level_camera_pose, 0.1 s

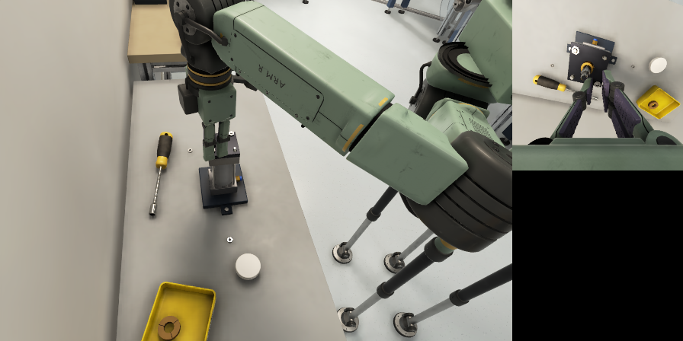R -46 418 389, 0 100 0, 43 0 -90, 15. Base. Camera 584, 6 78 62, 100 -8 0
R488605347500600500543500410015 B500500500

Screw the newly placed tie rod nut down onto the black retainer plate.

R488605347499600501550501413007
